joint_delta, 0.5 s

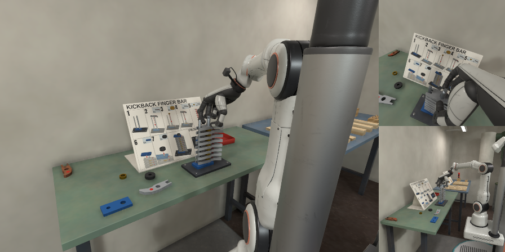R joints 39 -8 104 14 83 -65, 497 -144 189, -5 35 -94, 100 1 -5, 23, tips 23 35 155, 24 96 156, 9 63 92, -15 60 81, -31 58 74. Torso joints 274. Base. Camera -156 380 451, 79 -53 -30, -55 -84 2

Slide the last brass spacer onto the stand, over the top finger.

R444499377422532686499t500500500i500501501m500499513r501496510l501498508 B500500500
